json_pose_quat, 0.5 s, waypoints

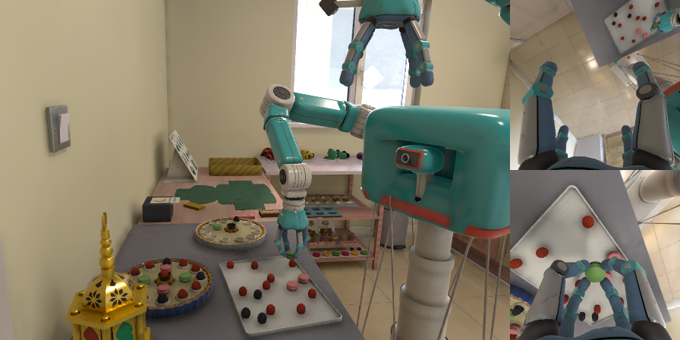R 417 -140 844, 1 1 -100, 11 99 1, 26, tips 0 -20 123, 21 0 123, 0 20 123, -19 0 123. L 523 220 1296, 0 0 -100, 0 -100 0, 126, tips 0 73 123, 73 0 123, 0 -73 123, -73 0 123. Base. Camera 952 605 1272, -47 -85 -21, -88 48 2
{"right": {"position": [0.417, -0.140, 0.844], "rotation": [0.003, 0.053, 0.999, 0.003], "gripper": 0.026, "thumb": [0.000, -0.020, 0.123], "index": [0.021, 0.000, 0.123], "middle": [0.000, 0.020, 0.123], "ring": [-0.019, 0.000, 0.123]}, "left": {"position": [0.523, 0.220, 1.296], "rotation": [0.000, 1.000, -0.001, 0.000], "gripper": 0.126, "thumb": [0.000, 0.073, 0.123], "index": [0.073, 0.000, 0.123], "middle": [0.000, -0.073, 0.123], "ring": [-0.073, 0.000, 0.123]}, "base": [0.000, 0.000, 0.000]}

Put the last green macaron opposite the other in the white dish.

{"right": {"position": [0.408, -0.336, 0.843], "rotation": [0.000, -0.022, 1.000, 0.000], "gripper": 0.011, "thumb": [0.000, -0.016, 0.122], "index": [0.017, 0.000, 0.121], "middle": [0.000, 0.014, 0.121], "ring": [-0.013, 0.000, 0.121]}}
